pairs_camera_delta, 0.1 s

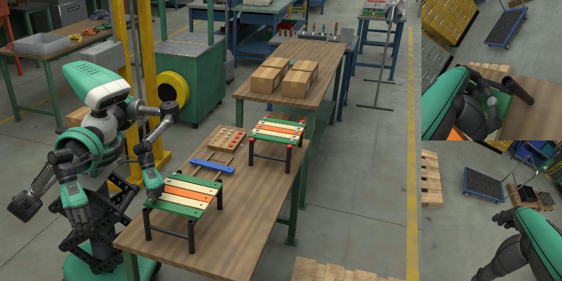R -418 261 1355, 2 87 49, 52 41 -75, 96, tips 15 -12 123, 21 106 124, 4 106 125, -13 107 122, -28 104 102. L -240 249 1670, 1 89 45, -46 -40 80, 6, tips 17 -32 107, 18 -60 108, 7 -45 62, -10 -43 56, -22 -42 51. Base. Camera 1179, -2 -88 -48

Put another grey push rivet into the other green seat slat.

R: position x=+0 y=+0 z=+0 | L: position x=+2 y=-13 z=-3 grip=+3 thumb thumb_x=+0 thumb_y=+2 thumb_z=+0 index index_x=+0 index_y=-2 index_z=+0 middle middle_x=+0 middle_y=+0 middle_z=+0 ring ring_x=+0 ring_y=+1 ring_z=+0 little little_x=+1 little_y=+1 little_z=+0 | base forward=+0 left=+0 turn_left=+0.0
